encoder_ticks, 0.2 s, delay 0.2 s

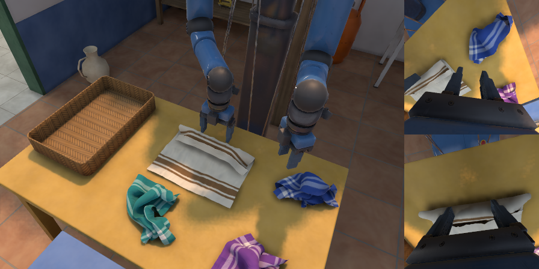R joints -39 -3 100 0 -97 39, 343 1 62, 0 0 -100, 0 100 0, 85. L joints 7 -2 115 0 -113 -52, 409 255 152, 0 0 -100, 71 71 0, 41. Torso joints 763. Base. Camera 1006 291 810, -61 -32 -72, -48 88 2
1599,2017,3185,2049,943,2496,85,2127,2027,3360,2050,758,1460,41,763,0,0,2048

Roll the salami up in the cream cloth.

1600,2018,3171,2049,956,2490,85,2126,2027,3360,2050,758,1460,41,763,0,0,2048
